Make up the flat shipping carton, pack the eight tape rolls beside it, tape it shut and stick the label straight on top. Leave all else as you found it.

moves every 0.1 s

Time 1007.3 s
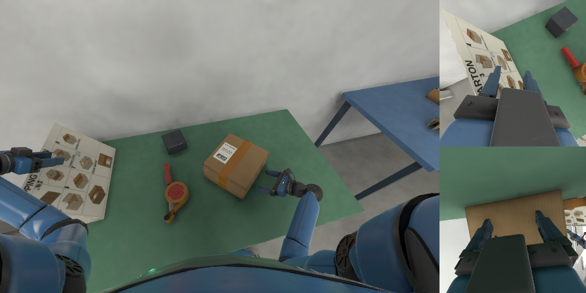C553 R552692341428550549444500417094e552656244 L336635333514576564595506471051e392632265

L439493487493477478500
L446497487492476474500
L459498488490475471500
L472495489488474468500
L485495492490481475500
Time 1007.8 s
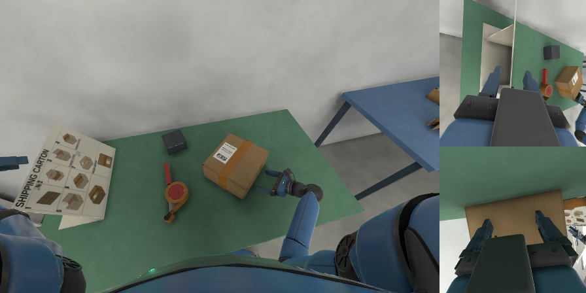C553 R552692341428550549444500417094e553656244 L313633326528575560587454518051e371608264

L495497496495492489500
hold
hold
hold
hold
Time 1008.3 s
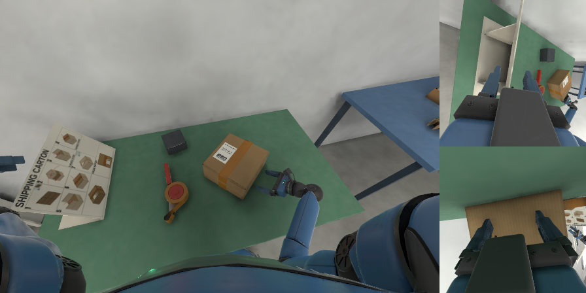C553 R552692340428550548444500417094e552656244 L312632325530575559584450522051e368604264

R490499506 L503509508
R480499512 L507518515
R479500514 L509522518
R483500513 L509522517
R480500514 L509521517
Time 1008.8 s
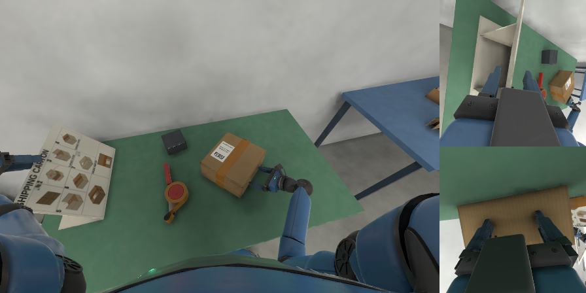C553 R544692346428550548444500417094e553656245 L315641333530575559584450522051e371607268

R476500516 L507520516
R474499517 L506517513
R474499517 L504512509500500500460
R475500517 L502506504500500500460
R475500517 L500501502500500500460
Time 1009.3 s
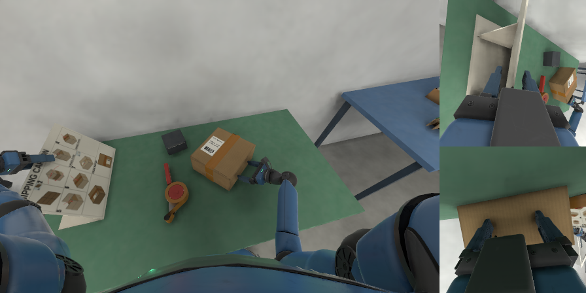C553 R529692356429550549444500417094e554656249 L318649339530575559584450522039e373608270

R475499517 L500500500500500500460
R475500517 L500500500500500500468
R475500518
R476500517
R480499514
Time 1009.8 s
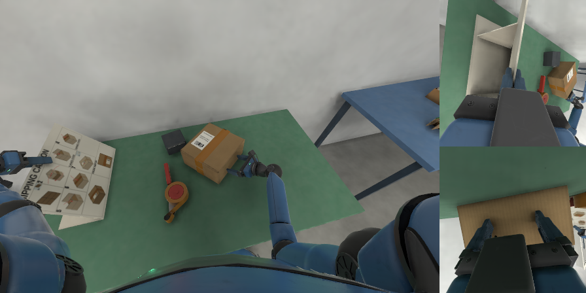C553 R517692364428550549444500417094e554655256 L318649339530575559584450522008e373608271

R485500509
R492499505
R499499501
R510496493
R519494487
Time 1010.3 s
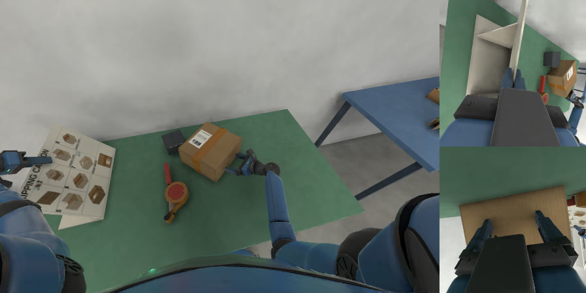C553 R515691365428550549444500417094e554655257 L318649339530575559584450522008e373608270

R514495490
hold
hold
R500501500
R505500497499500499500
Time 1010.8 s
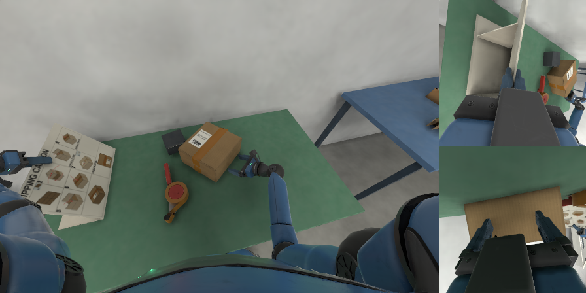C553 R519690363428550548444500417094e554656255 L318649339530575559584450522008e373608270

R527501483496502494500
R551501469492505487500
R562499464490507484500
R564498464489509484500
R565498464488510484500
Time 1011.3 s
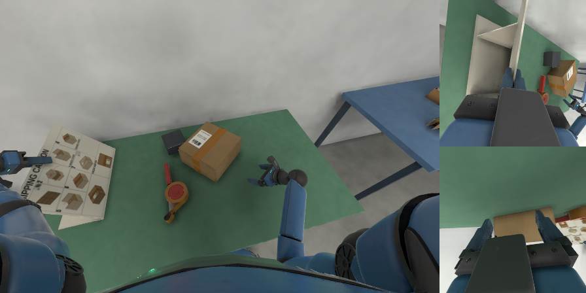C553 R548690346450573546435503424094e553656245 L318649339530575559584450522008e373608271

R565497464488510484500
R565496464488512485500
R566496464488513484500 L500499500
R566495463487513484500 L500494500
R566494462488514484500 L500488500
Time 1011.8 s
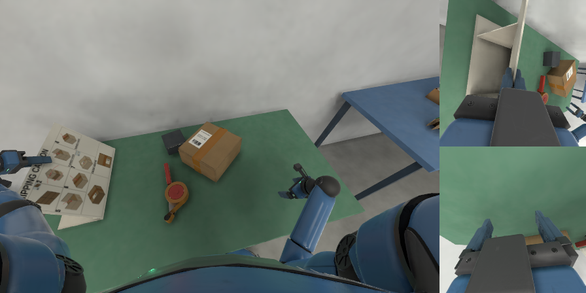C553 R584687326484592535420509440094e551656242 L319648339530575559584450522008e374608270

R566493462488515483500 L500484500501500500500
R567493462488515483500 L501484499
R567492462489515483500 L501489499
R562491464490514484500
R538494477493509490500
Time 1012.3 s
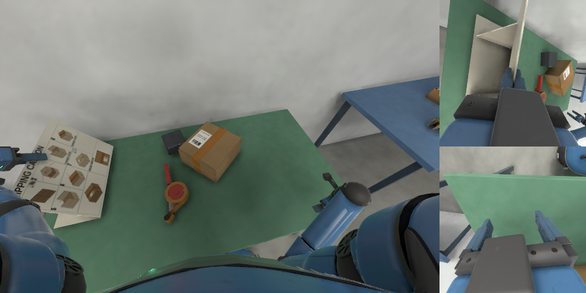C553 R618683307518597518412524460094e553656246 L318643339529575559584450521008e373608271

R514498492
hold
hold
R500499500500500499500
hold
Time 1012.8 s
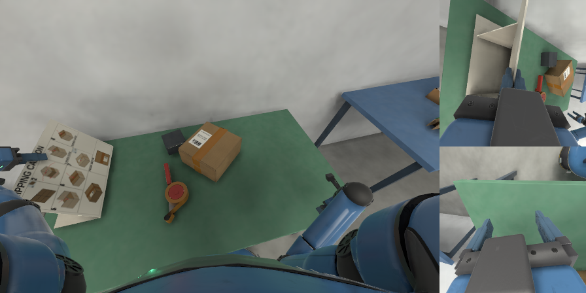C553 R620683306521597516412525461094e554656246 L319643339529575559584450522008e373608270

hold
L501497500
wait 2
L500499499
hold
L507495502
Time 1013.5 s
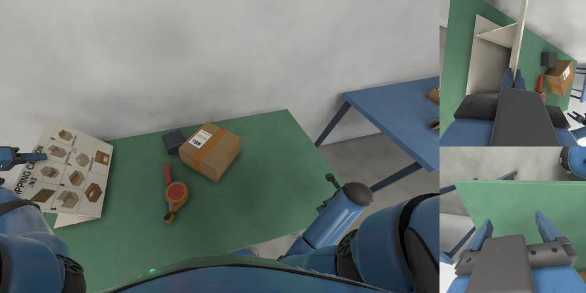C553 R620683306521597516412525461094e554656246 L319642339530575559584450521008e373608270

L520489508501499499500
L533484514
R501501500 L542479517501498500500
L548476520
L552475522501499499500
